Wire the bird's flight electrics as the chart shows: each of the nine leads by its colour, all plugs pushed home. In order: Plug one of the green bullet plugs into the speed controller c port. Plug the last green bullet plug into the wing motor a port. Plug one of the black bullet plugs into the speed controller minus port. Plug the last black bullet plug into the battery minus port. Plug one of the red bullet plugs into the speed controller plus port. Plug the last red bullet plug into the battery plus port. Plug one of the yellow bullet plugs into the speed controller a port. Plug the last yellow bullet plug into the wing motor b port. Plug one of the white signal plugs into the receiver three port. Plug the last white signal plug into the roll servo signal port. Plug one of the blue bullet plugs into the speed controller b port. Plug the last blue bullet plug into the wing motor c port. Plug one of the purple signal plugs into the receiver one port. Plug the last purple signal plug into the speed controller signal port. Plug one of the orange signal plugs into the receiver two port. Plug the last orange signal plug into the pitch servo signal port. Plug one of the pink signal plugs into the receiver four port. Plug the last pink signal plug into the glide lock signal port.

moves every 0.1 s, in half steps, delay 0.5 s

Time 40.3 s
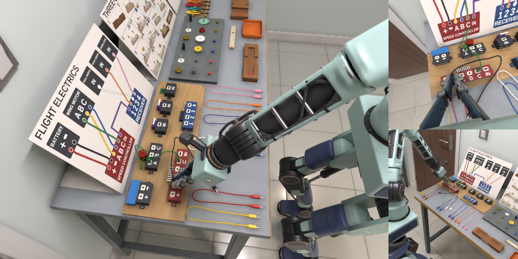C555 R489675329448585507514500599008e576543318

R500520500
R500522500
R500526500
R502522501
hold
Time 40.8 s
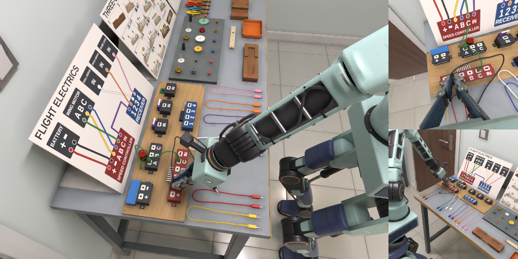C555 R490677329447585507514500599008e575545317

hold
R502514501
R502506501
R502502501
R502500501
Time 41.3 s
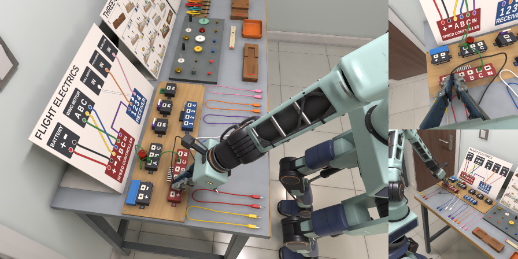C555 R489678329446584507514501599008e574547315

R502498501
hold
hold
R502498501501500498510
R502498501501500498505
